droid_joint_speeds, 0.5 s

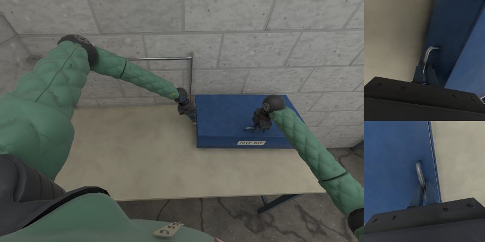R joints 38 32 -45 98 -134 98 113, 783 -179 168, 8 4 -100, -94 -34 -9, 10. L joints 87 39 -127 90 -81 30 62, 809 200 94, 14 -36 -92, 30 -87 39, 8. Torso joints 923. Base. Head 20 49. Camera 139 26 858, 61 23 -76, 34 -94 0

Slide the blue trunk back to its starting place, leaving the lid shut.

[-0.02, 0.01, 0.00, 0.06, 0.00, 0.02, 0.04, 1.00, -0.02, 0.07, 0.04, 0.06, -0.09, 0.03, 0.04, 1.00, -0.005, 0.000, 0.000, 0.000, 0.00, 0.00]
